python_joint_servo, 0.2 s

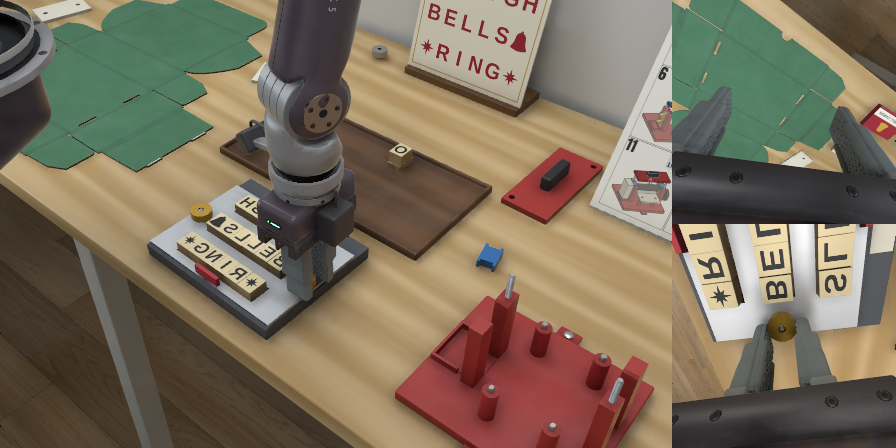R joints 45 48 45 100 -2 -12 68, 239 -365 836, 0 1 -100, 94 -35 0, 24. L joints 1 17 44 80 0 39 -1, 459 198 1052, 0 0 -100, 0 100 0, 94. Torso joints 844. Base. Camera -277 -563 1396, 71 23 -66, 30 -95 -1
right.servo_j([0.784, 0.830, 0.787, 1.739, -0.038, -0.210, 1.182])
right.gripper.move(0.024)
left.servo_j([0.025, 0.292, 0.772, 1.402, -0.001, 0.676, -0.024])
left.gripper.move(0.094)
torso.move(0.844)
base.move(0.000, 0.000, 0.000)

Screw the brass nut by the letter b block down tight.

right.servo_j([0.784, 0.829, 0.791, 1.750, -0.012, -0.224, 1.603])
right.gripper.move(0.016)
left.servo_j([0.025, 0.291, 0.772, 1.403, -0.001, 0.675, -0.024])
